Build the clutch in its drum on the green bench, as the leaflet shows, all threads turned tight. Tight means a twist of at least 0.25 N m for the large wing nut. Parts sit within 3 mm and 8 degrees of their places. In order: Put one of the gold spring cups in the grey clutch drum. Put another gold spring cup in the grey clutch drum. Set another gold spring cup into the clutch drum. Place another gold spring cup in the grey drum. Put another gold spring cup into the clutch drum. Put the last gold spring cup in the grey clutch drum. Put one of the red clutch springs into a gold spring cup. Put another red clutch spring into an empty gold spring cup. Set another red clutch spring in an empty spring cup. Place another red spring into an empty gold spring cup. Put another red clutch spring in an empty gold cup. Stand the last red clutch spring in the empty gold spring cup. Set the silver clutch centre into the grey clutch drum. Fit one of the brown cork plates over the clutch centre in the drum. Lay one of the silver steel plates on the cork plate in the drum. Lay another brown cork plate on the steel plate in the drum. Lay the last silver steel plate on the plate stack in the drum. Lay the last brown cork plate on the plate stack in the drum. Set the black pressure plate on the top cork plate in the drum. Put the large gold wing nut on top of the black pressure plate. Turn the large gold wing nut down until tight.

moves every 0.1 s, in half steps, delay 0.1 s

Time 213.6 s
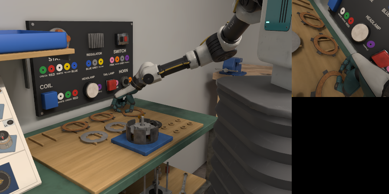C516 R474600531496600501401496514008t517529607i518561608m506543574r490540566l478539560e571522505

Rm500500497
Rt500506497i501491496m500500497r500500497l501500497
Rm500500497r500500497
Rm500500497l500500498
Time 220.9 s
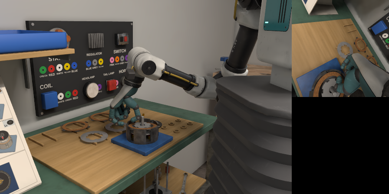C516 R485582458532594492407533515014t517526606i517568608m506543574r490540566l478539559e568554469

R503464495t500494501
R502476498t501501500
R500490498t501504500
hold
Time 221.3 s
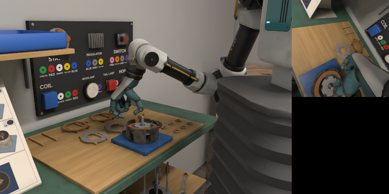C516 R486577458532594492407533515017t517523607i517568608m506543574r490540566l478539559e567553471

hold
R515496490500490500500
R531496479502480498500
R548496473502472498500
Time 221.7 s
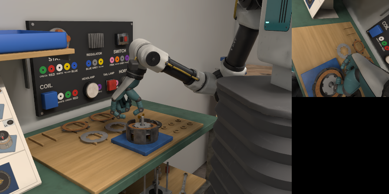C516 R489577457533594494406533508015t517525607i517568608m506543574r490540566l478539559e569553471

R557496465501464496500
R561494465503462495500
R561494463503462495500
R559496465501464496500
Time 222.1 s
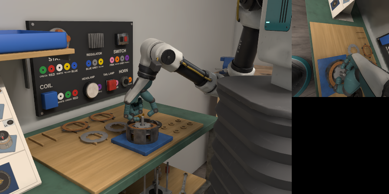C516 R502577450535593506408536484015t517525607i517568608m506543574r490540566l478539559e578556467

R552498468501468496500
R539498476502476498500
R524502482502484498500
R511512490
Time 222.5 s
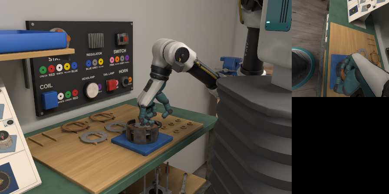C516 R511577446535593513413537467015t517525607i517568608m506543574r490540566l478539559e584558459

R501520496
R498524498500500500500
R497522496
R497512496
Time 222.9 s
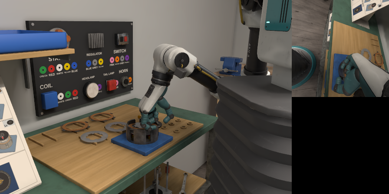C516 R511582446535593513414538467015t517525607i517568608m506543574r490540566l478539559e587558457

R495502497
R493498497
R493498497
R493498497i500501500
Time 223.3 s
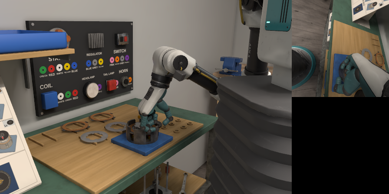C516 R511582446535593513414538467014t517525607i517567608m506543574r490540566l478539559e586558456

hold
Ri500502500
hold
R501498496i499503500
R503498493
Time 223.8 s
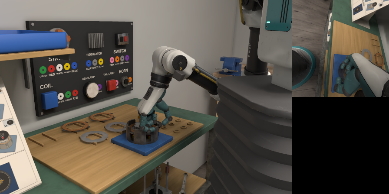C516 R511582445535593513413537467015t517525607i518568608m506543574r490540566l478539559e586559456

R503498495
Ri500499500
hold
R499498496
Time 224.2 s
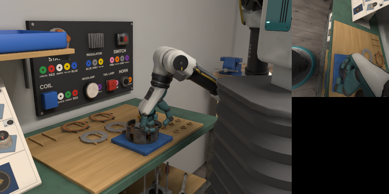C516 R511582445535593513413538467015t517525607i517569608m506543574r490540566l478539559e586559455

hold
hold
R498484498
R494472501500498500500
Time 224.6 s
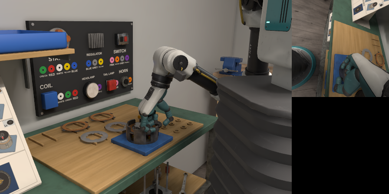C516 R511581445535593513414538467015t517525607i517568608m506543574r490540566l478539559e586559455

R481470511500496502500
R465476523498492502500
R447472538498490502500
R434466548499488504500
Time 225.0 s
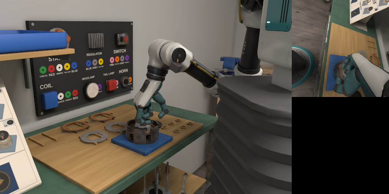C516 R504576450533593515415536462015t517525607i517568608m506543574r490540566l478539559e578553473

R425462554497486505500
R423462554497484505500
R434466546497486507500
R449472536497490507500
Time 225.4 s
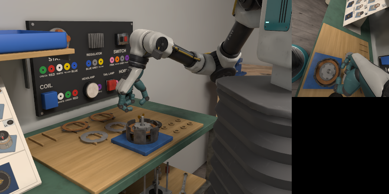C516 R489568462528595516418533452015t517525607i517568608m506543574r490540566l478539559e565535495

R470482519
R489492506500498502500
hold
hold
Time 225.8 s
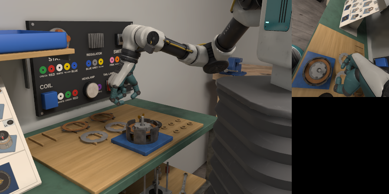C516 R485566465526595516419531450015t517525607i517568608m506543574r490540566l478539559e563532498

R499498496500500500500
hold
R491504495i500501500
R473516492497504507500
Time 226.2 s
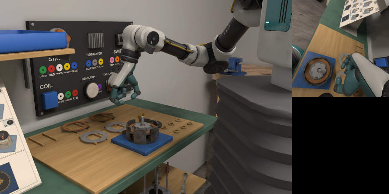C516 R484567465526595516419531450015t517525607i517568608m506543574r490540566l478539559e563533496

R452532489494508511500
R433544488492510515500t500499500
R421552484491510520500
R416556482491510522500
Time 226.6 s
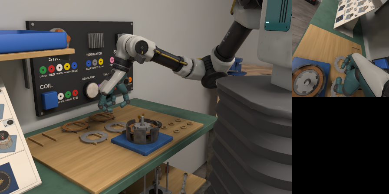C516 R471576462517598508413519454016t517525607i517569608m506543574r490540566l478539559e558546481

R419556484491512522500
R419556486491512522500
R425552487493512521500
R442540488495510519500
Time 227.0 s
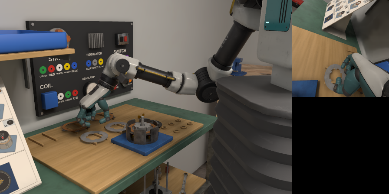C516 R453589459503600501408503461016t517525607i517569608m506543574r490540566l478539559e551552467

R460526490496506513500
R481510495
hold
hold
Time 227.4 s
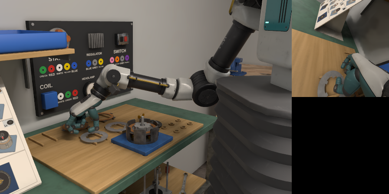C516 R447592457498600499407498463016t517525607i517569608m506543574r490540566l478539559e549553463

hold
hold
hold
R502496502
hold
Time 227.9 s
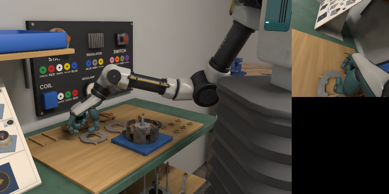C516 R447592458498600499407498463016t517525607i517569608m506543574r490540566l478539559e549553463

hold
hold
R498510500500500502500
R494522501
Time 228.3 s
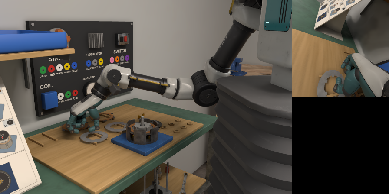C516 R447593458497600499407497463016t517525607i517569608m506543574r490540566l478539559e549553463

R496526501500500502500
R500522500
R502512498
R502502498
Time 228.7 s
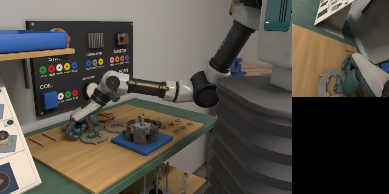C516 R446598459497600499407496463016t517525607i517569608m506543574r490540566l478539559e549553462

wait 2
Rt500505500i500495500
hold
Ri500495500
Ri500495500
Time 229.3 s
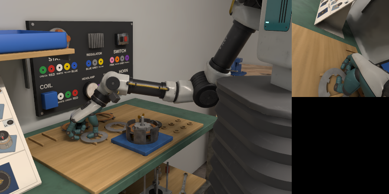C516 R446598459496600499407496463010t517529607i517565608m506543574r490540566l478539559e549553462

Rt500501500i500495500
Rt501502500i501495500
Rt501503500i501495500
Rt500503500i500500499
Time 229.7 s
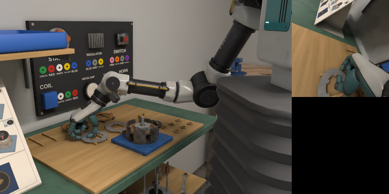C516 R446598459496600499407496463006t518531607i518560608m506543574r490540566l478539559e549553462

Rt500503498i501496498m500500499r500500499
Rt500507496i501493496m500500497r500500497l501500498
Rt501509494i502489494
Rt501508496i501492496m500500497r500500497l501501497
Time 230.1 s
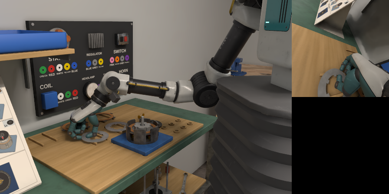C516 R446598459496600499407496463004t518532606i519559607m506543572r490540564l479539558e549553462

Rt501504498i501495498m500500497r500500497
Rt500501500i500497499m500500497l500500498
Rr500501498l500501498
hold
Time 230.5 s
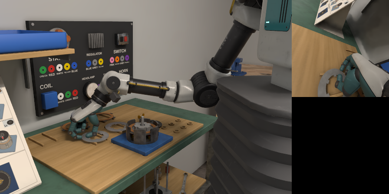C516 R447598459496600499407496463003t517533606i518559608m506543568r490540561l479540555e549553462

Rr500501500l500500501
hold
Rl501499501
Rl501499501
Rl501499501
Rl501499501
Rl501499501
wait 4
R499488496
R499476496
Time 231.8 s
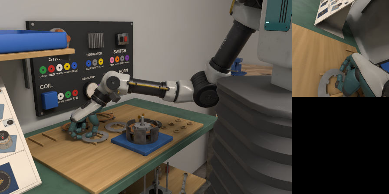C516 R447598459496600499407496463003t517533606i518559608m506543568r490541561l480538557e549553462

R500466498
R502462500
R502474500
hold
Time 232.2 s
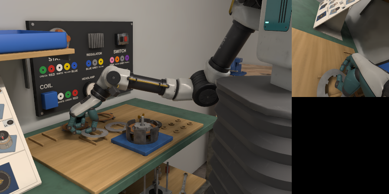C516 R446592459496600499407496463003t518533607i518559608m506543568r490541561l480538557e549552464

R502496498
hold
R502492498
R504474497
R506456497
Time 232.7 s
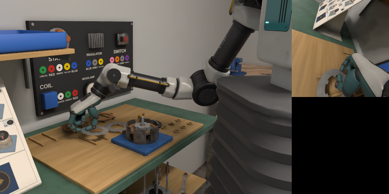C516 R446591458496600499407496463003t518533607i518559608m506543568r490541561l480538557e549552465

R518452495502500500500
R535456493502500498500
R561458489503502495500
R585454485505502495500
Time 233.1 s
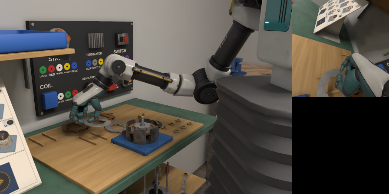C516 R452582458497600500407497463003t518533607i518559608m506543568r490541561l480538557e554552469

R598452481505502495500
R598454481505500495500
R592458482505500493500
R579466484505500493500
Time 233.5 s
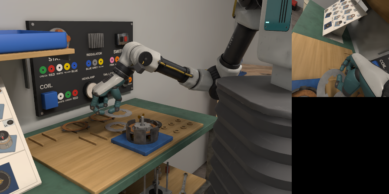C516 R472572455500600504407502464003t518533607i518559608m506543568r490541561l480538557e569548480

R555484488
R531504493502500498500
R516528496
R505546495
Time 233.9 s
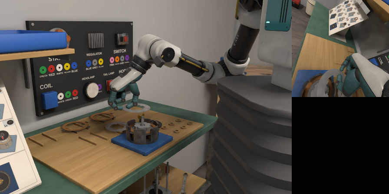C516 R483571454502600506407504465003t518533607i518559608m506543568r490541561l480538557e576546483

R501546496
R499532496
R500516498
hold
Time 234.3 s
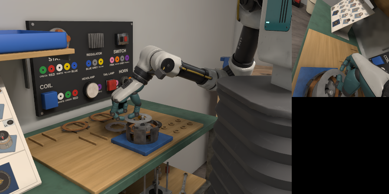C516 R483580453503600506407505465003t518533607i518559608m506543568r490541561l480538557e579550477

hold
hold
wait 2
R497498494
hold
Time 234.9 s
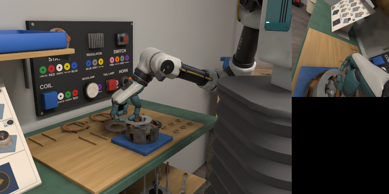C516 R483580453502600506407505465003t518533607i518559608m506543568r490541561l480538557e579550477

hold
hold
R500504500502500500500
R500510500
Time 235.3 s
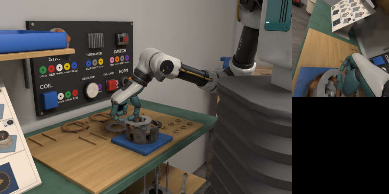C516 R483580453503600507407505465003t518533607i518559608m506543568r490541561l480538557e579551476

R500512498502500498500
R500510498
hold
hold
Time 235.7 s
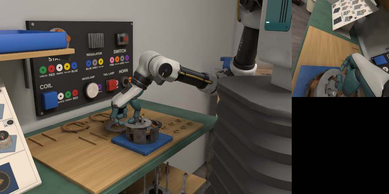C516 R483583453503600507407506465003t518533607i518559608m506543568r490541561l480538557e579552474

hold
Rt500501499i500499499l500499501
Rt500501500i500499500l500500501
Rt500498500i500502500l500501500
Rt500495500i499505500l500501499
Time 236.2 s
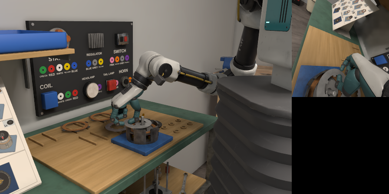C516 R483583454503600507407506465003t518532607i518559607m506543568r490541561l479538558e579552474

Rt500491500i499510500m500500502r500500501l500501500
Rt499492501r500499503l500500502
Rt499497499i499504500m500500504
Rt500501499i500501500m500500504r500499503
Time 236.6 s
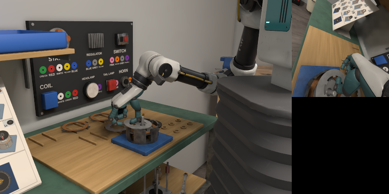C516 R483583453503600507407506465017t517523607i517568607m506543570r490541563l479539558e579552474

Rt500502499
Rt500502500r500500502
hold
hold
R500492498
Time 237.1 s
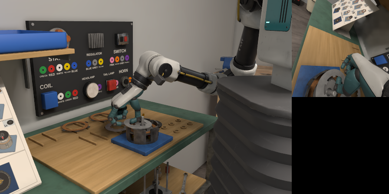C516 R483583454503600507407506465015t517526607i517568608m506543574r490540566l479538559e579552474

R500486500501500496500
R499486504502500488500
R497492509503500477500
R498496510504502473500
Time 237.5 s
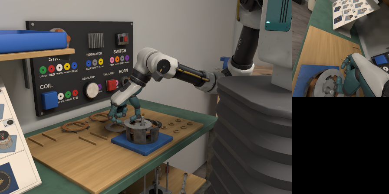C516 R484581455512599509408514465015t517526607i517568608m506543574r490540566l479538559e574551475

R498496510504502473500
R498498510503500477500
R500498512504500483500
R503502520
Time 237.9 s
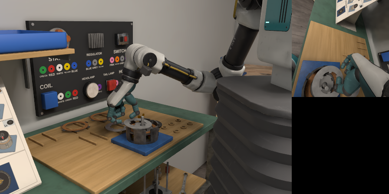C516 R484581458528595511411530466015t517526607i517568608m506543574r490540566l479538559e566552474

R504506524
R506506515500500500500
R509504503
R509502495
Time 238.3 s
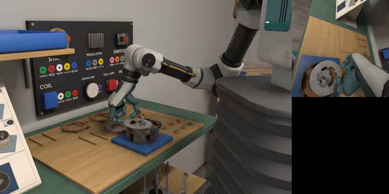C516 R485582462529595511411531466015t517526607i517568608m506543574r490540566l479538559e567549479

R509498495
R509498495
R510498497
R508498497
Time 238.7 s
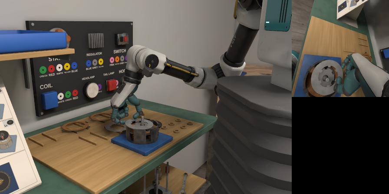C516 R487583461529595511411531466015t517526607i517568608m506543574r490540566l479538559e569549480

R508498497
R507500495
R507500495
R505500495
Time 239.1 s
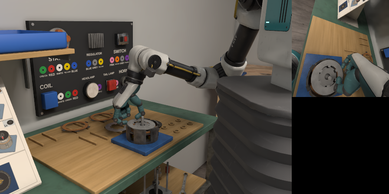C516 R489583461529595511411531466015t517526607i517568607m506543574r490540566l479538559e571548480

R502498498
hold
hold
R496498499
R494498499
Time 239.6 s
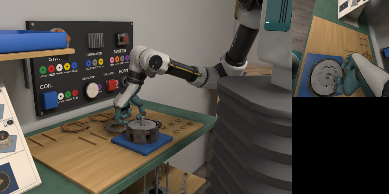C516 R489583461529595511411531466015t517526607i517568607m506543574r490540566l479538559e571548480

R495498497
R499498494
R503498493
R505496495
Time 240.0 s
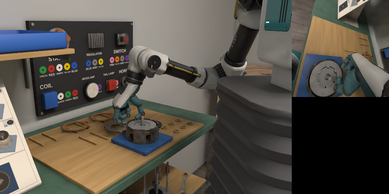C516 R488583460529595511411531466015t517526607i517568607m506543574r490540566l479538559e571549479

R506496499
hold
R502498500
R502498500
